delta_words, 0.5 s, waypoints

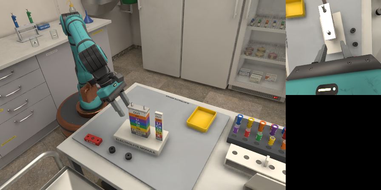R -102 498 612, 42 88 -21, -45 0 -89, 44. Camera 649, -4 58 81, 100 7 0

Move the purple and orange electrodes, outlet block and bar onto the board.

R right 33 down 9 near 17
